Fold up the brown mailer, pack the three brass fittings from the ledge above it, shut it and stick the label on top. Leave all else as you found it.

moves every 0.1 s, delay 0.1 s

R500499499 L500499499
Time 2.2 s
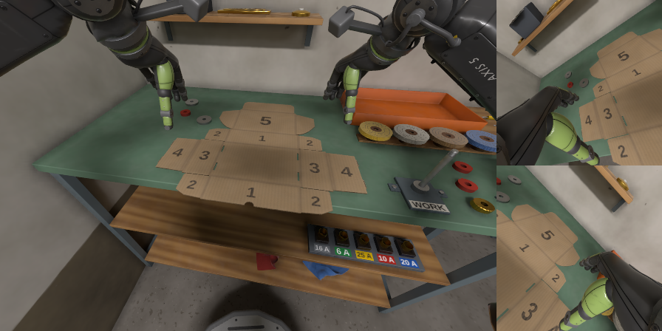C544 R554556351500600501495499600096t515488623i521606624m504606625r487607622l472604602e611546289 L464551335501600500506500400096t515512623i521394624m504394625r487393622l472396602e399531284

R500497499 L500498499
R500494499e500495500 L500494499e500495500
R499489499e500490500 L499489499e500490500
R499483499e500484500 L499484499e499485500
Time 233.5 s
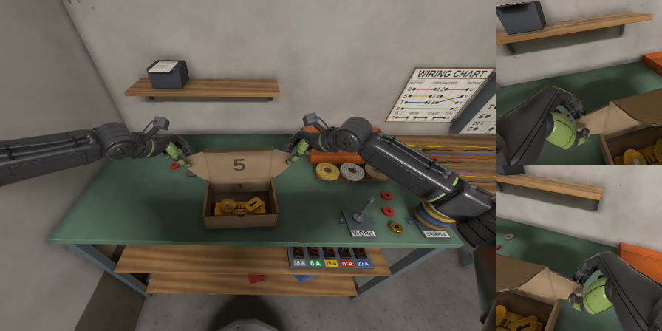C545 R534608364450586502503499600023t515527624i524564625m506566625r490540566l478539559e611582284 L454607359549587509515501401022t515473624i524435625m506436625r490460566l479461560e384550274

R496499498500509500500t500504500i500495500m500496500 L504500498500491500500t500496500i500505500m500505500
R498499499500508500500t500504500i500495500m500496500 L502500499500492500500t500496500i500505500m500505500
R499499498500507500500t500504500i500495500m500496500 L501499499501493500500t500496500i500505500m500505500
R501499498501507500500t500504500i500495500m500496500 L500498498501493500500t500496500i500505500m500505500
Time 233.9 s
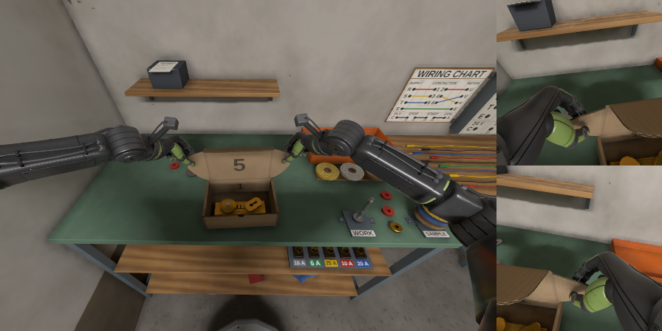C544 R532608364450586509516499599013t515532624i524558625m506561625r490540566l478539559e610583286 L455607360548587515528501404012t515468624i524441625m506442626r490460566l479461560e385551275

R501498498501507500500t500504500i500494500m500496500 L500499497500493500500t500496500i500505500m500506500
R500499498500505500500t500504500i500494500m500496500 L501499498500495500500t500496500i500505500m500503499
R500499498500503500500t500504500m500496500 L501499498500497500500t500496500i500505500m500500499
R499499497500504500500t500505500m500495500 L501499497500496500500t500497499i499502499m500503498e503496503
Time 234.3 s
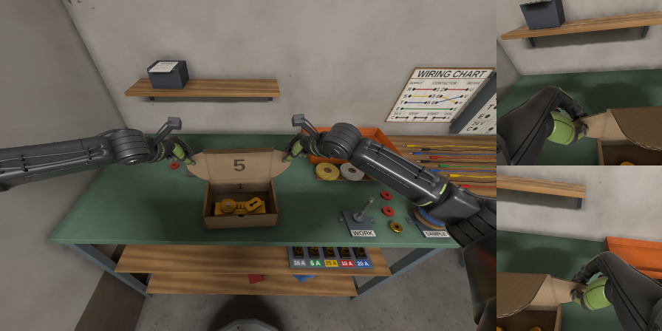C544 R532608364451586513524499597003t515536624i524552626m506556625r490540566l478539559e609584286 L455607360546586519536502407003t515465624i524447626m506446626r490460566l479461560e385552276

R499499495500507500500t500504499i499497499m500498499 L501499495500493500500t501488496i498505497m499509496r500500498l500500498e504497504
R499500491500510500500t501513495i497492497m500494497r500501498l501500498 L502499492500490500500t502480492i497508496m499514494r500500497
R498500488500512500500t503522490i496488495m499490494r500500497 L504499489500488499500t503478490i498509496m498515493l501500497
R496499487500513500500t503524489i496488494m499488493r500500497l501500497 L506499487500487499500t503478490i498509496r500500497l501499497
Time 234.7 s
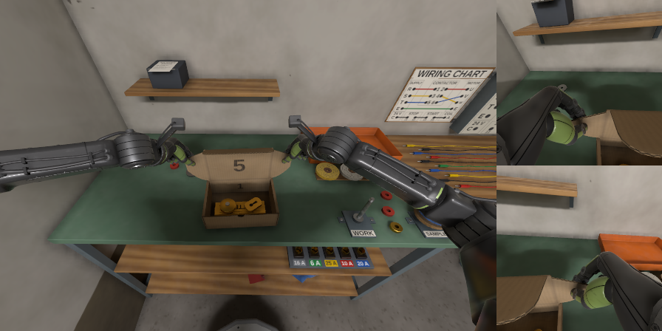C544 R532608362453586519536498593000t515539624i523550626m507555625r490540565l479539558e608585286 L455607357544586525547501412000t515462624i522450624m507447626r490460564l479461558e386551277

R494499487500514500500i496487494m499487493r500500497 L508498487500486500500m497515492r500500497
R492499486500513500500t505522490r500500497l501500498 L510498487500487500500t504479491r500500497l501500498
R490499485500511500500i499485494r500500497l500500498e486503510 L513498487500489500500r500500497l500500498
R487499486499509501500t508521491r500500497l500500498 L515498488500491499500
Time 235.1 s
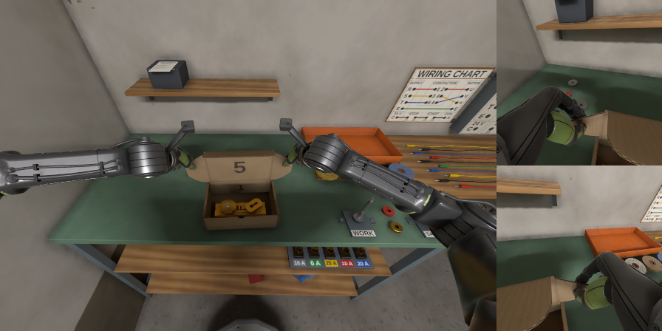C544 R531608357458586529554498584000t511540623i518551625m508554624r490540561l479539555e605588288 L457607353538586533564502423000t513461623i522450624m505447626r490460561l479460555e389552280

R484499487499506501500m498490495l500500498 L518498489500493499500t506479491r500499497l500500498
R482500489500504500500t508524490i503485494r500501497l500501498 L519499491500496500500i498512495m500512494l500499498e517496515
R481501491500502500500 L519499493500498500500
R481501494t503524490m499495498l500501499 L518499496t501478490i498513494m500507496r499499498l500499498
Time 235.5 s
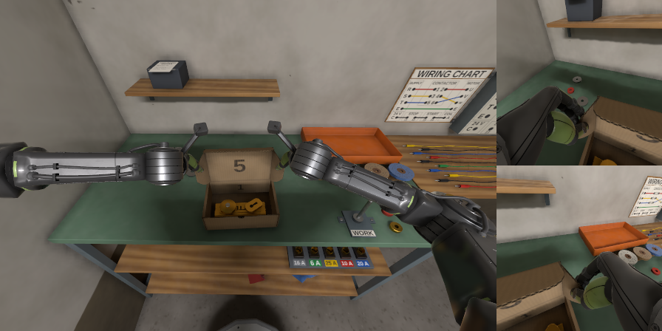C544 R526608353461586533563498578000t519538624i524554627m506548621r491540558l479540553e599589292 L463607349534586538572502430000t519462624i523446626m505453623r490459558l479460553e394552286

R480498495t495524489i491480491m500498499r499501499l500501499 L519500497t497477490m500503498
R480498495500496501500t494525489i491482493 L518500498t497477490m500506496r500499499l500499499
hold
R490499497r500501499l500501499 L508501499
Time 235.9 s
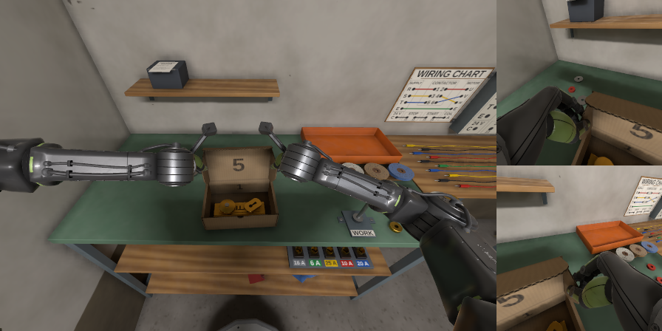C544 R523608353464587534566498575000t525539624i527557628m506545620r490541557l478541552e594590295 L465607349531587539575503433000t524459623i523440627m505453623r490458556l478459551e398551289

R498499499 L501501499
R504499501 L495501500
R508499504 L490500503
R509499506 L489500505500504498500
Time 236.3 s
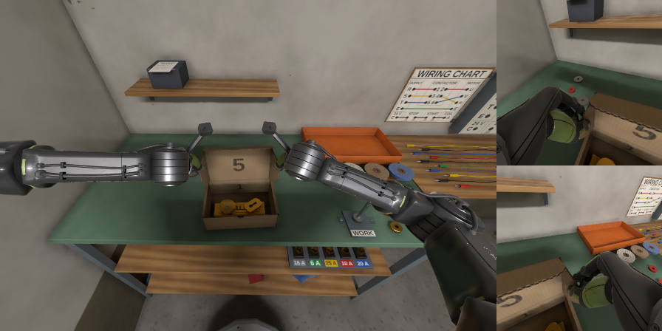C544 R526608353462586533564498577000t524539624i526555627m506546620r490542556l478542551e596590294 L463607349533586538573502432000t523460623i525443626m505454623r490458556l478458551e397552287

R509499506500496501500t496524490i494483494r500501499 L490500506500504499500i496514495r499499500
R506499504t497524489i494485494m499495498 L494500504
hold
Lt498478490i497510496m500509495
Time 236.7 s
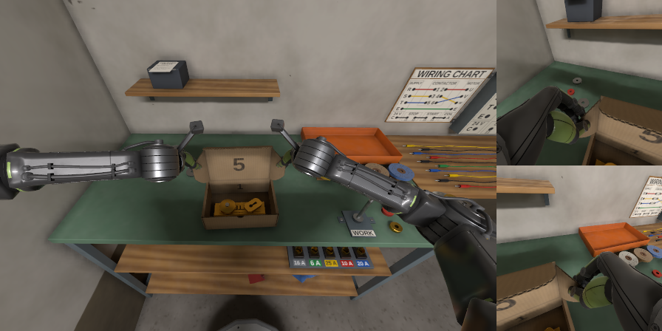C544 R529608356460586532561499579000t521539624i525552626m505548622r490543555l478542551e600589291 L460607351535586537570502429000t522460623i524446625m505452624r490457556l478458551e393552284

Rt500525489m500493496
hold
R501500499500499500500t500514495i498492497m500496498 L499500499t499487495i499506498m501506497
R503499499500497500500t500501500i500499500m500499500e505495498 L497500499499502500500t500499500i501501500m501501500
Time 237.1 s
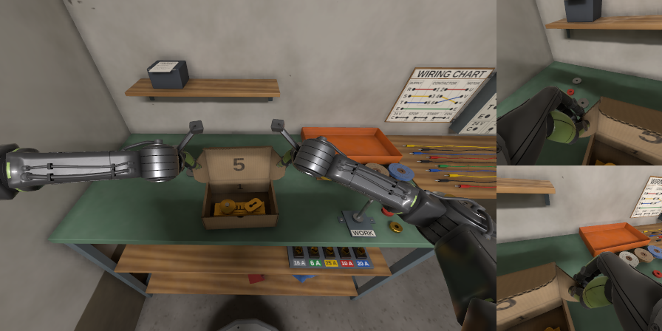C544 R529608356460586532561499579000t521539624i525553627m505549622r490543555l478542551e600589291 L460607351536586537570502429000t521460623i523446626m503452623r490457556l478458551e393552284

R504499500500495500500t500498500i500502500m500502500 L496500499499505500500t500502500i501498500m500498500
R504499500500493501500t499496499i499504500m500504500 L496499500500507499500t500504500i500496500m500496500
R503498500500491501500t498492500i500511500m500511501r500499502l500499501 L498499499501509499500t498509500i501490500m500487501r500501502l500501501
R503497498501489501500t496478499i501530498m500523502r500498504l500498504 L498498497501511499500t496523500i500479500m500476501l501502503e489498488
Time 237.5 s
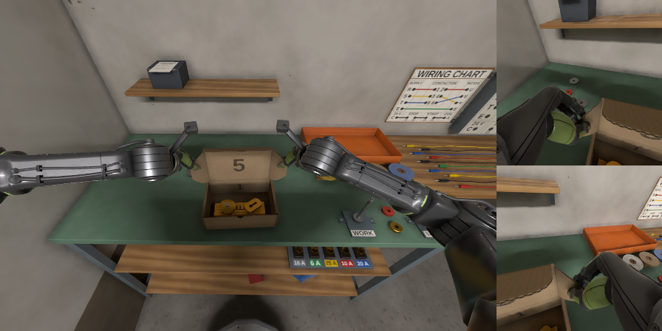C544 R530608356457586528554499584002t521535624i524554627m505552622r490543556l478542551e604588289 L458607351539586533564501423003t521464624i524443626m504449624r490457556l478458551e390553281

R504498497501488502500t495477500i500528497m501520502r500498507l501497504 L497498496500512499500t495522501m502477501r500502506l501503504
R505498495500486502500t496484500i499517498m501519502l501499505 L496497495500514499500t496515500i499485499m502481500r500501504l501501505
R506498495500484501500t497494500 L494499494500516499500t497506500
R507498496500482501500i499499501m501506501r500500502l500500503 L493499494500518499500i500496500r500500502l500501503
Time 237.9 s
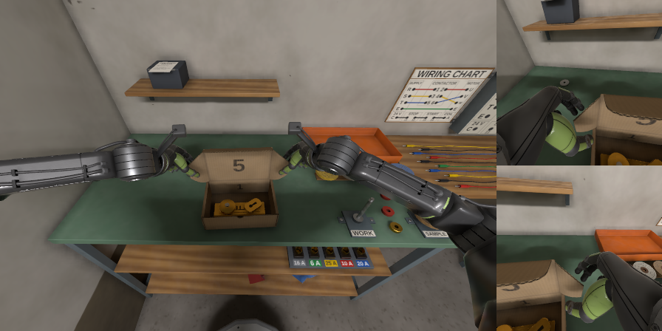C544 R531608354451585519536500593051t516513624i524582625m505576625r490541562l479539556e610586284 L457607350546585525547501412048t517486624i523422625m505422625r490459562l479461556e385552275

R509499497500482501500r500500502 L491498496500518499500m501499500r500500502l500500502
R511499499500482501500i500499500r500500502l500500502 L489498499501518498500r500500502
R512499503500481502500m500501500r500500502 L488498502500518498500r500500502l501500502
R511498509500481502500 L488498507500518499500r500500502
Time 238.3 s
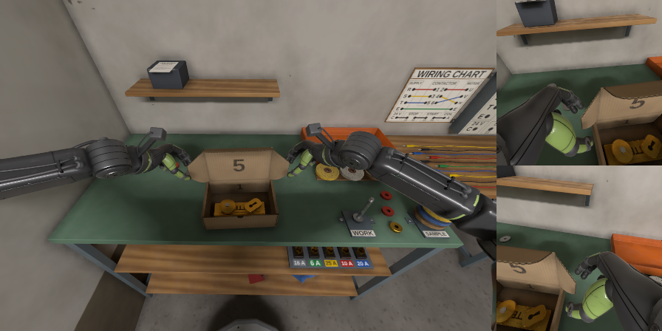C544 R535608353447585505509500600052t515513624i524580625m506580626r490541565l478539559e617583279 L453607348552584512522500402052t515487624i524419625m506420625r490459564l478461558e379552267

R508498514500482501500 L490498513500519500500
R504498517500482501500 L493499517501518500500r500501501e508496512
R499498517500481501500e487498517 L498498519501518499500
R493498516500481501500 L504498517500518499500
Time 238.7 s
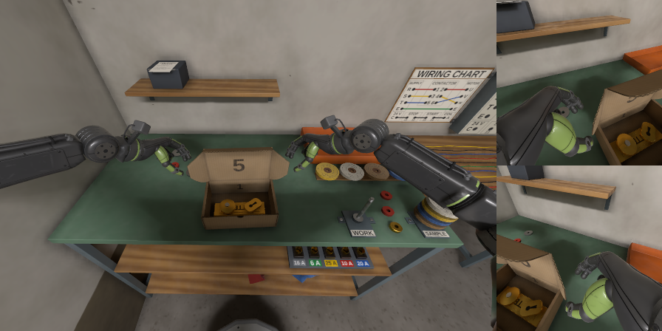C544 R538607360446583490482500598053t515513624i524580625m506580626r490541566l478539559e616581280 L450606354555584497495500400052t515487624i524419625m506420625r490460566l479461560e380550268

R488498513500481501500 L511498515499519499500
R484498511500481501500 L515498513500519499500
R486497507500485501500 L514498508500516499500
R493498502 L507499502
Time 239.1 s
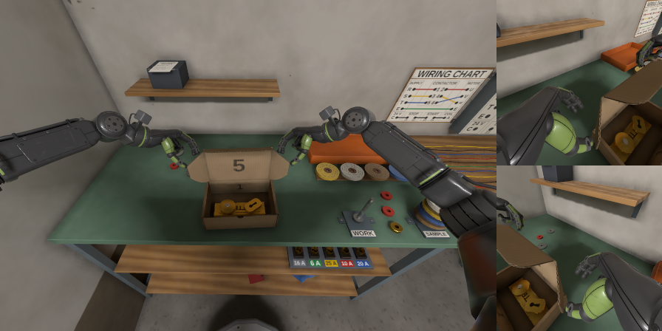C545 R533607365450582474455501589053t515513624i524580625m506580626r490541566l478539559e607582289 L455606360553582481468500405052t515487624i524419625m507420625r490460566l479461560e386557277

L502498499
R501498497501500500500
R500499498
hold
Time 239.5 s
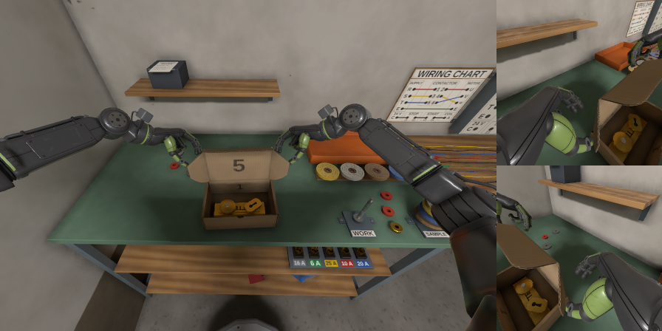C544 R532606365450582473452500588053t515513624i524580625m506580626r490541566l478539559e604582292 L455605360553582479464500407052t515487624i524419625m507420625r490460566l479461560e388558280

R497500500500499500500 L503499500500502500500
R491498498499496501500 L509498501500505499500
R487497495499496501500 L513497499500505499500
R488498490500498500500 L513498492500503500500
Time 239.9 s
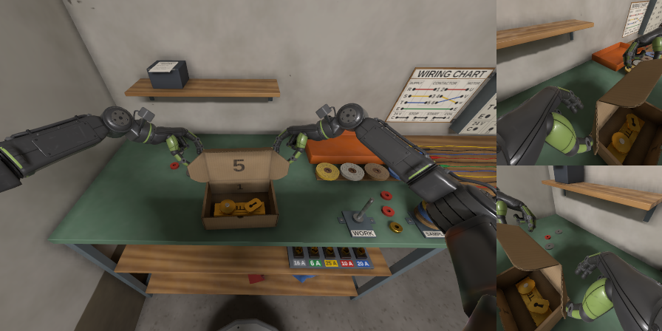C545 R529606365451582470449500586053t515513624i524580625m506580626r490541566l478539559e602582292 L458605361553582477460500409052t515487624i524419625m507420625r490460566l479461560e390559281

R489498485e501501499 L512498487e499495499
R489498484e503500498 L513498485e498494499
R487499487 L514498488e501496501
R486499490t502500501 L515500491e503498503
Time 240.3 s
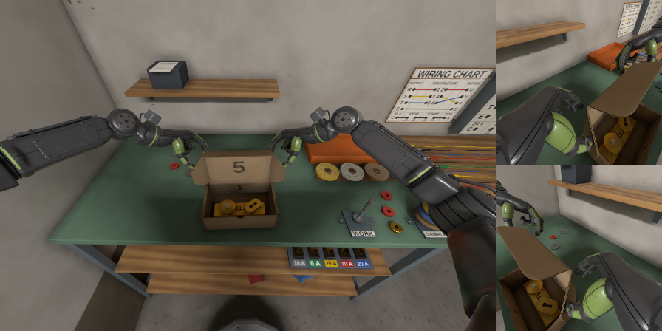C545 R524606359451582470448500586053t514513624i524580625m506580626r490541566l478539559e603582292 L463605356552582476458500409052t514487624i524419625m507420625r490460566l479461560e390557281

R485499492t502501501 L516499494e505498505
R485500493501500501500t503501501 L516500494501500499500e504498504
R488503489503500501500 L513503490503500499500t503499501
R493508481505500500500t503502500 L509508482505500500500
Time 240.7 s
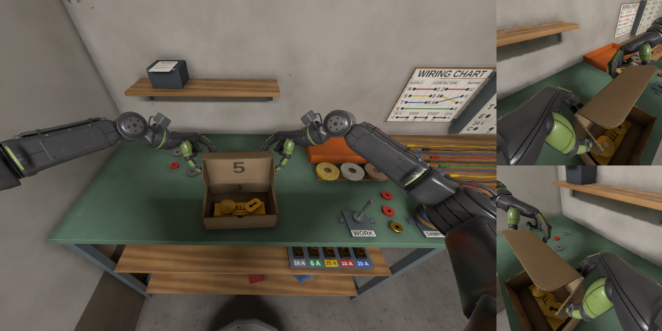C545 R518607356451582472448498585053t514512625i524580625m506580626r490541566l478539559e603583291 L470606353552582478458502409053t513488624i524419625m507420625r490460566l479461560e390556281

R498513477507500500500 L505512477507500501500
R500512478507500501500t503502500 L503512478507500500500t503498500
R500512482507500501500 L501511483507500500500
R500512485507500500500 L501512486507500500500
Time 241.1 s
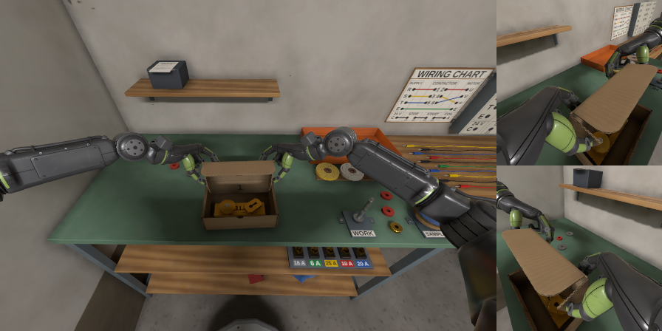C544 R517611349450584479448490585053t515513625i524582625m506580626r490541566l478539559e608586287 L471611346552584485458509410052t515487625i524419625m507420625r490460566l479461560e386556278

R500513487506500500500 L501512487507500500500i500501500
R501514489506500500500i499497500 L501512488507500500500
R502513490507500500500t502502499 L500511490507500500500
R504512491507500500500i499496500 L497510491507500501500
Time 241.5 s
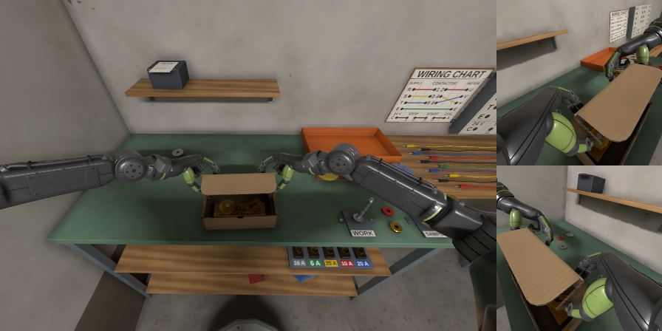C544 R517617344450586488448481583054t516513625i524582625m506581626r490541566l478539559e612589281 L472616342551586494458519411053t516488625i524419625m507420625r490460566l479461560e384556275

R506511493506500500500t500504499i500498500m500498499 L496509492506500501500t501497500
R508511495505500500500t500507500i500496500m500495499r500500498l501500499 L495508493505500500500i500502500e494510493
R507509496503500500500m500494499r500500497l501500497 L496506494504500500500t501497499
R504505497501500499500i499495500 L498503497502500500500i500503499
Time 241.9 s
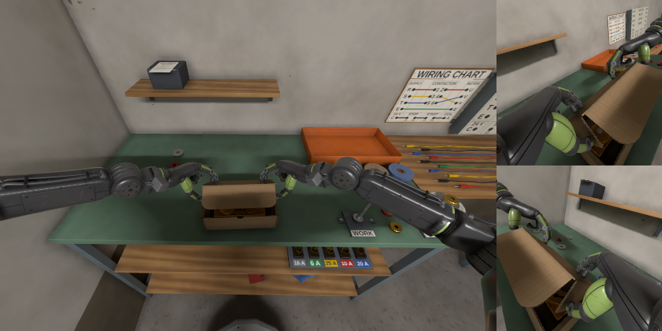C544 R520622342449586497448472581051t515516624i524582625m506582625r490541564l479539558e615591275 L469621340551586503458527413053t516487625i524419626m507420625r490460566l479461560e381559271

Rt501502500i499497500m500496500r500500497
Rt501500500i499498500r500500497l500500498
Rt501499500i500499500m500497500r500501498l500501498
Rt502499500m499498500l500501499 Lt501497500
